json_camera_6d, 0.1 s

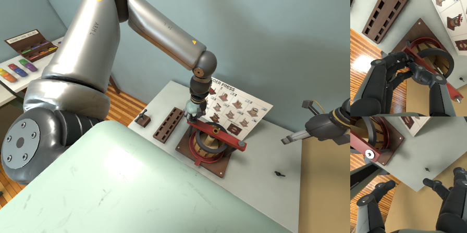R 462 89 451, 0 53 85, 97 -20 13, 59, tips 0 -38 139, 23 95 135, 0 39 141, -23 96 135. L 97 7 613, 2 54 84, 99 -11 4, 7, tips 0 10 141, 23 -16 149, 0 -15 146, -23 3 142. Base. Camera 801, 0 -53 -85
{"right": {"position": [0.462, 0.089, 0.451], "rotation": [-0.232, -0.824, 0.517, 0.973, -0.195, 0.126], "gripper": 0.059, "thumb": [0.000, -0.038, 0.139], "index": [0.023, 0.095, 0.135], "middle": [0.000, 0.039, 0.141], "ring": [-0.023, 0.096, 0.135]}, "left": {"position": [0.097, 0.007, 0.613], "rotation": [-0.112, -0.834, 0.540, 0.993, -0.107, 0.042], "gripper": 0.007, "thumb": [0.000, 0.010, 0.141], "index": [0.023, -0.016, 0.149], "middle": [0.000, -0.015, 0.146], "ring": [-0.023, 0.003, 0.142]}, "base": [0.000, 0.000, 0.000]}

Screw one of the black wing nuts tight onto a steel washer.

{"right": {"position": [0.462, 0.088, 0.451], "rotation": [-0.232, -0.823, 0.519, 0.973, -0.196, 0.126], "gripper": 0.126, "thumb": [0.000, -0.074, 0.146], "index": [0.023, 0.074, 0.146], "middle": [0.000, 0.073, 0.146], "ring": [-0.023, 0.074, 0.147]}, "left": {"position": [0.097, 0.005, 0.618], "rotation": [-0.100, -0.840, 0.534, 0.995, -0.091, 0.043], "gripper": 0.000, "thumb": [0.000, -0.019, 0.122], "index": [0.023, 0.014, 0.135], "middle": [0.000, 0.005, 0.137], "ring": [-0.023, 0.012, 0.136]}, "base": [0.000, 0.000, 0.000]}
